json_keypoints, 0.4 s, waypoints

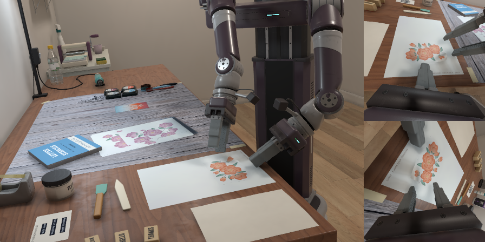R 591 71 39, 58 7 -81, 81 9 58, 45. L 599 184 19, 48 -66 -57, -81 -59 0, 0. Camera 1401 530 429, -78 -54 -32, -54 83 -10
{"right": {"points": [521.8, 62.3, 136.6, 564.6, 67.8, 20.0, 617.2, 73.4, 57.7]}, "left": {"points": [541.2, 264.0, 87.0, 591.3, 178.4, 18.8, 607.4, 190.2, 18.8]}}

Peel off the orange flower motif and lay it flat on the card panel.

{"right": {"points": [529.3, 65.8, 125.2, 571.9, 70.7, 8.5, 624.7, 75.9, 46.1]}, "left": {"points": [540.4, 261.8, 78.1, 589.6, 177.5, 7.6, 605.8, 189.3, 7.5]}}
